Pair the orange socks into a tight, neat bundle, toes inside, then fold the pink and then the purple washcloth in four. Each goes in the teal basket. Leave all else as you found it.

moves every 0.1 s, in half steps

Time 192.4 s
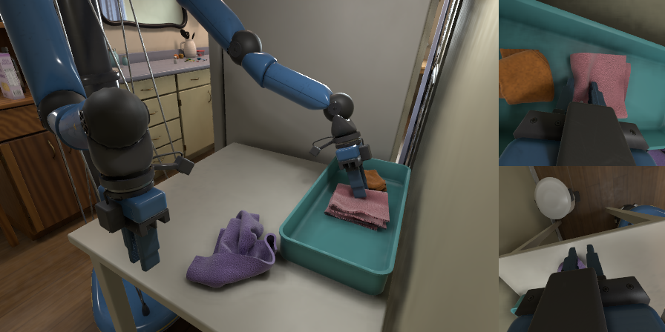C527 R455588334500600495418503557020e401544394 L571601406529588464449483416030e493517469

R513506515497474509500 L502488512504500499500
R518512524497458516500 L495474518507500496500
R521512527496446520509 L484458522510500493500
R520508525495440523500 L470442524514500491500
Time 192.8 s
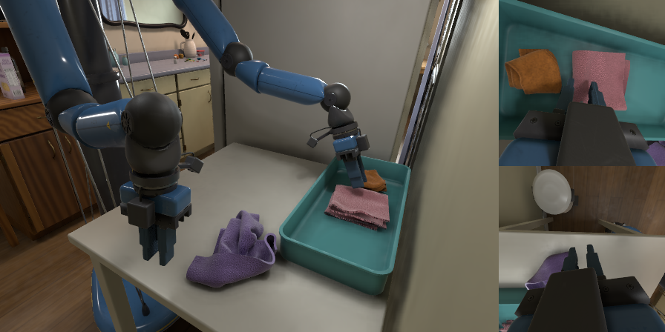C527 R460590339490599490404492526020e404544396 L569594410533589469448490415030e487525473

R517506522495438523516 L456436520512506490500
R515508521495438523500 L445438513505516490500
R514506519493436523515 L436448503495532491500
R515504521493436523500 L432460496481548493500
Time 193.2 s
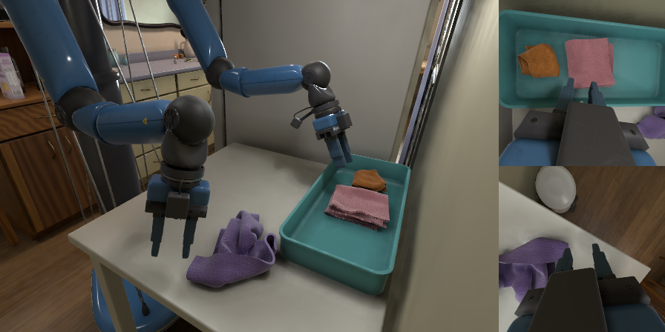C527 R463592344480595478405475479039e408543399 L556581412533587463433494426030e474536480

R517504522495436523500 L435470493473558494506
R517502522495436525500 L439474492468566493500
R517500520495438525500 L443476493467568494510
R517502520495438523500 L445476492467568494500
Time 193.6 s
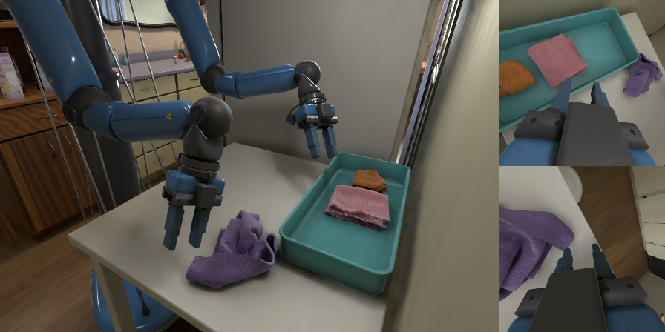C527 R467592348477590464432458440039e408544403 L543576410512573433406486468040e468542489

R519510521494440521500 L447474491467568494500
R520520525494442521500 L447476491467568496500
R520522525495452518500 L447476491467566496500
R514520519497468511500 L445474492467566496500
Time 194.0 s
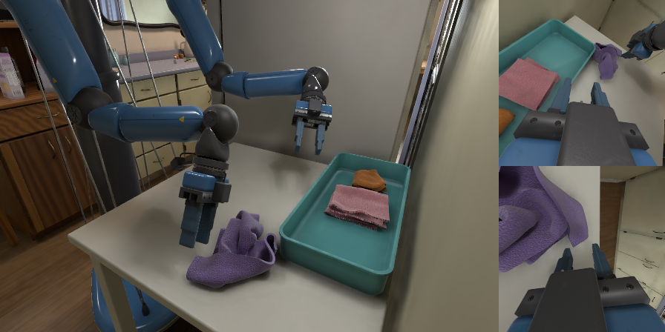C527 R471596353481585451466448422039e407545408 L531571409477555420403488520040e472540491

R507514510500482506500 L441472491469562495500
L436470491472556496500
L441474491478546496500
R500498500 L458480494487530498500
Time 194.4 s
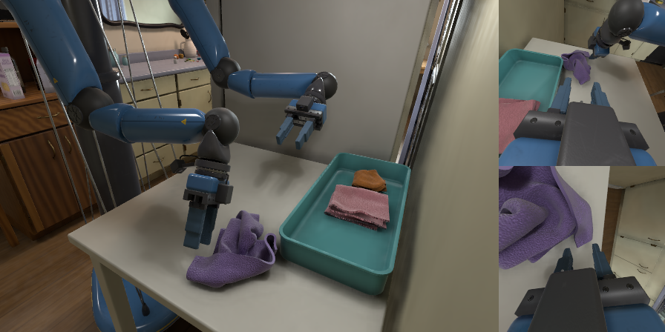C527 R472597354482585451471447420039e406545408 L519565407449542425417499556040e478537488

L476488497493516498500
hold
L498498501
hold
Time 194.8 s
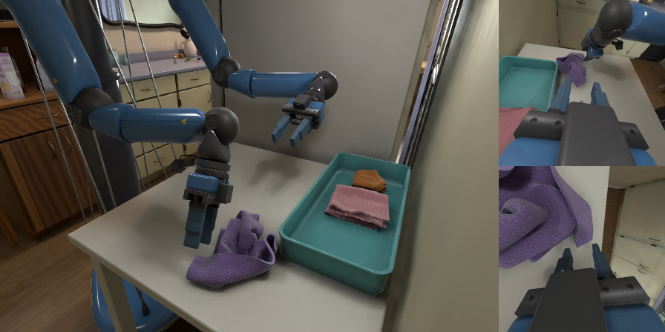C527 R472597354482585451471447420039e407545408 L517564407445541427420500560040e478537487

hold
R499506498
R498512494
R499522490
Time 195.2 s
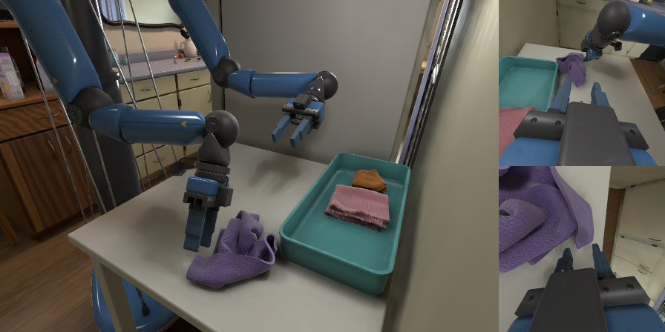C527 R472599353482585451471447420039e407545408 L517564407445541427420500560040e478537487

R498530488
R497528484
R494520481
R491508478
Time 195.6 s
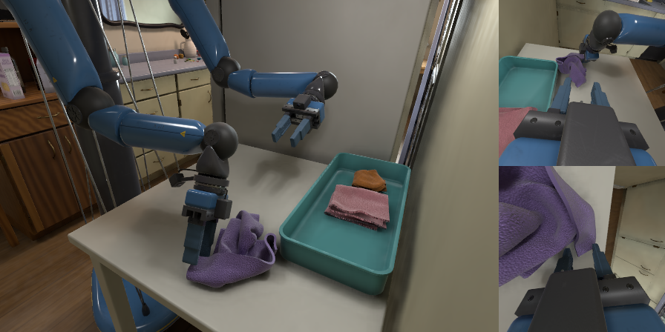C527 R471604350482585451471448420040e407545407 L517564407446541427420500560040e478536487

R490506474
R492506475498500501500
R494508481498500501496
R496508489
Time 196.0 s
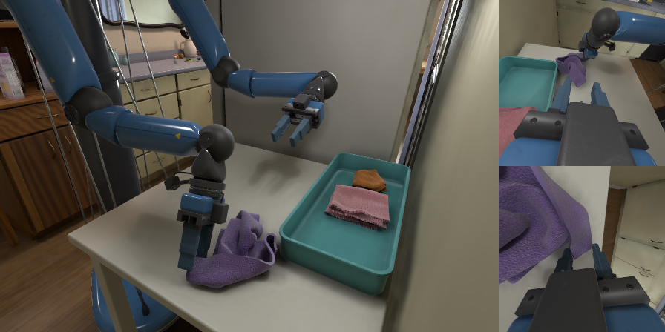C527 R470604347482586451471448419040e407545406 L517564407446541427420501560040e478536487

R498510494496500501484
R501510502
R505508509498500501490
R506512513
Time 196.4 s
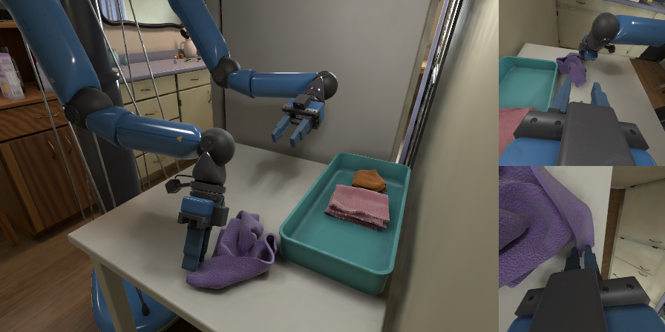C527 R470606348482585450472447420013e407545406 L517564406445541427420500560040e478537487

R506510513500500500496
R506510513502500499500
R505510511502500499495
hold
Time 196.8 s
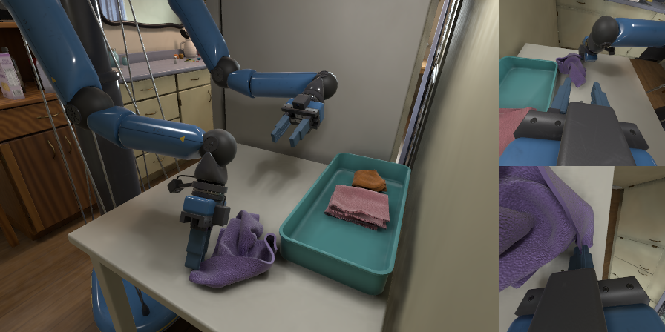C527 R470606349481584449471446421003e408545407 L516564406445541427420500560040e478536487

R504504507504498499500
R504492507504494499500
R504474507501486497500
R505446509497470497500
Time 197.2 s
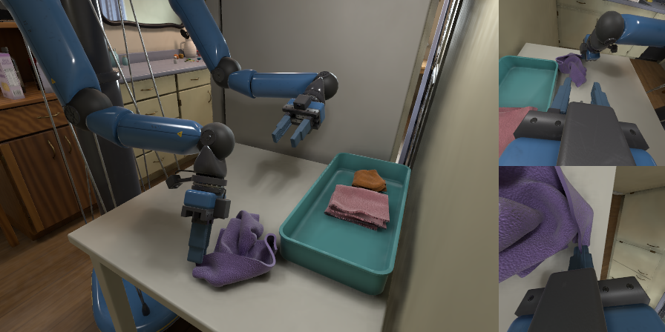C527 R472602350487584448477446419003e405546408 L517564407445541427420500560040e478537487

R505422511493456498500
R507414517489442497500
R510416520486432496500
R513422521486428496500
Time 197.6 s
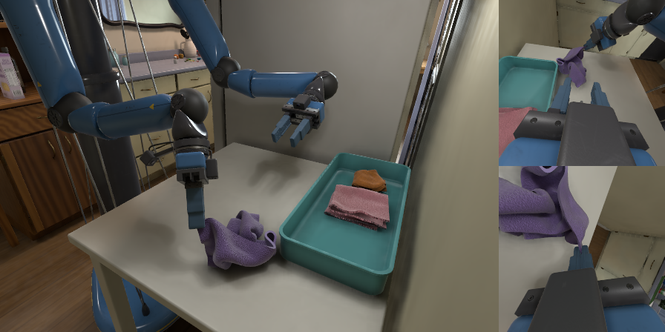C527 R473584354514580442513440421002e392549413 L517564407445541427420500560040e478536487

R515426522486428496500
R515426522486426496500
R515424522486424494500
R513422523485424492500
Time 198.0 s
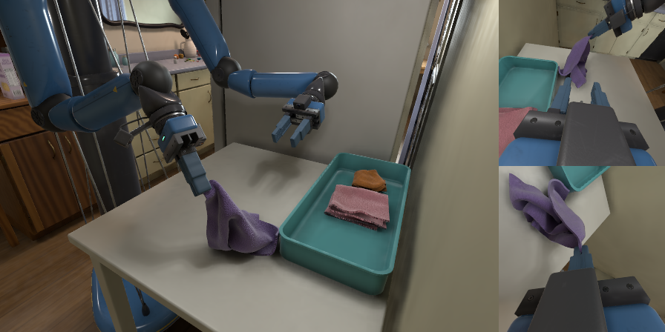C527 R477568359548573452549432445002e380550417 L517564407445541427420500560040e478536487

R514422525482424491500
R517420526482424489500
R519420526481426487500
R519422526481426487500
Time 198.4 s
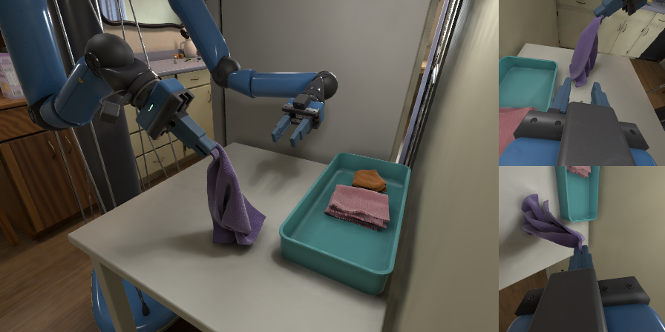C527 R480551364574563478562422488002e377550419 L517564407445541427420500560040e478536487

R517424526482426489500
R516428524481428487500
R515434522481430487500
R513438523483432486500
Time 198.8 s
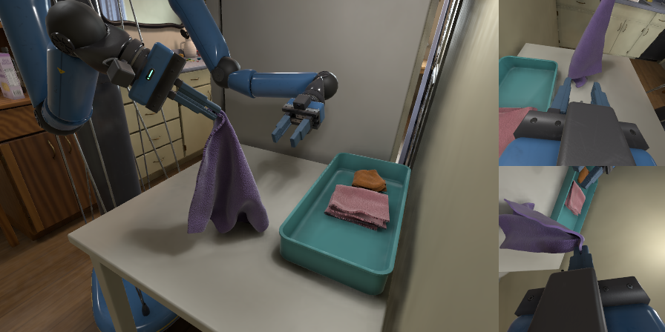C527 R483535370583554512549418530002e387549410 L517564407446541427420500560040e478537487

R513438523483434486500
R513440523484436488500
R513446521484440490500
R511460515489454491500
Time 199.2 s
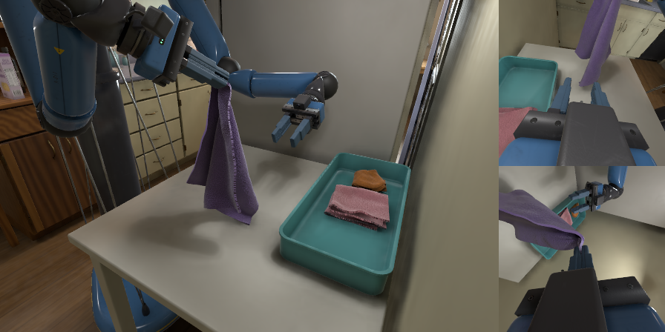C527 R486523374575551543522420556002e399545396 L517564406446541427420500560040e478537487

R507474510494472494500
R502488506497486497500
hold
R498498501
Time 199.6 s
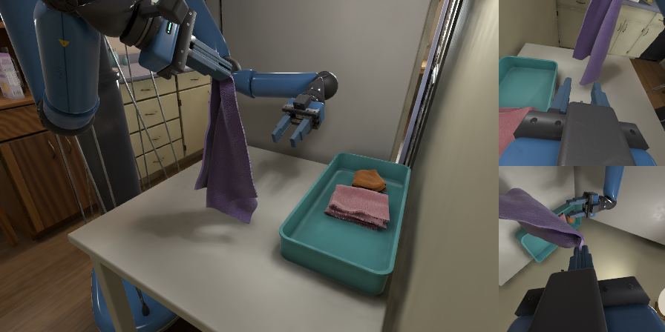C527 R487521375572550549515421560002e403543391 L517564407445541427420500560040e478537487

hold
hold
hold
hold
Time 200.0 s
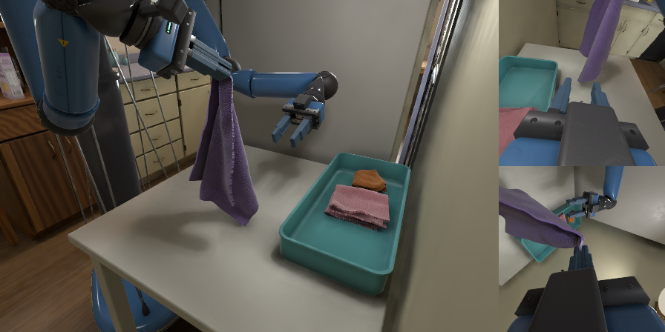C527 R487521375572550549515421560002e403543391 L517564407445541427420500560040e478537487

hold
hold
hold
hold
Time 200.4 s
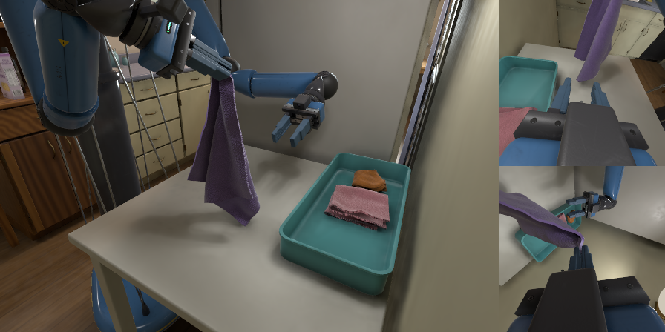C527 R487521375572550548515421560002e403543391 L517564407445541427420500560040e478536487

hold
hold
hold
hold
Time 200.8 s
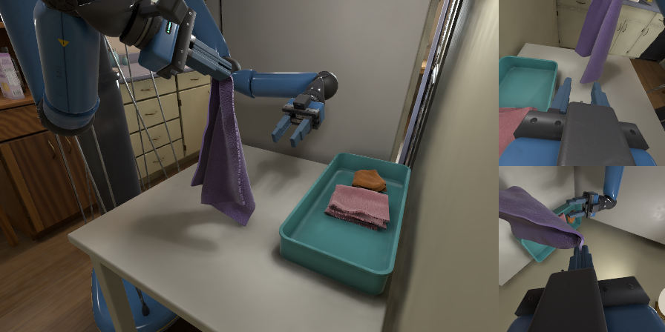C527 R487521375572550548515421560002e403543391 L517564407445541427420500560040e478537487

hold
hold
hold
hold
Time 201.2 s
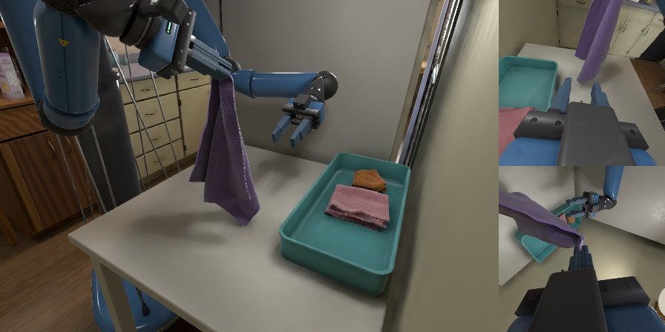C527 R487521375572550548515421560002e403543391 L517564407445541427420500560040e478537487

hold
hold
hold
hold
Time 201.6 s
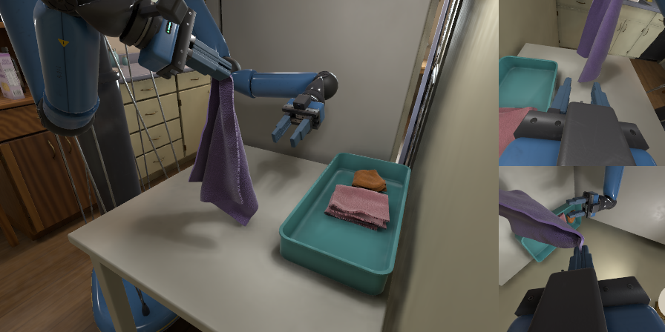C527 R487521375572550548515421560002e403543391 L517564407445541427420500560040e478537487

hold
hold
hold
hold
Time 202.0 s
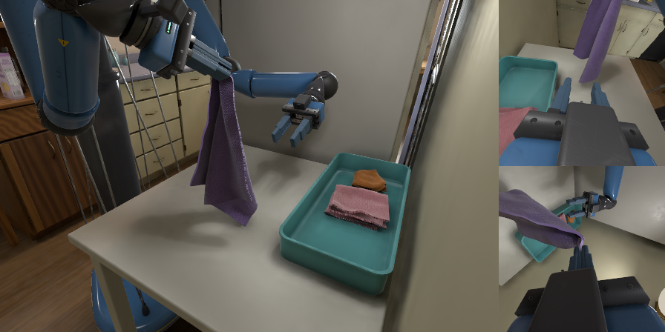C527 R487521375572550548515421560002e403543391 L517564407445541427420500560040e478537487

hold
hold
hold
hold
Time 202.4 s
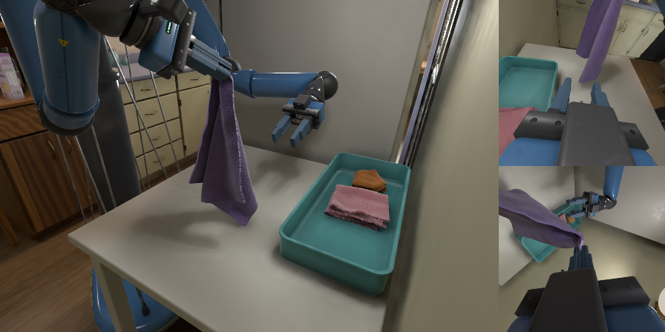C527 R487521375572550548515421560002e403543391 L517564407445541427420500560040e478537487

hold
hold
hold
hold
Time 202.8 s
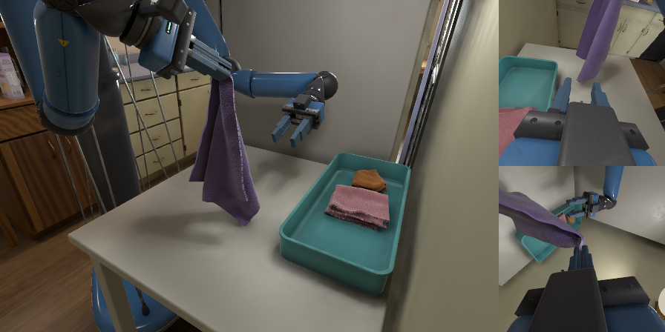C527 R487521375572550548515421560002e403543391 L517564407445541427420500560040e478537487

hold
hold
hold
hold
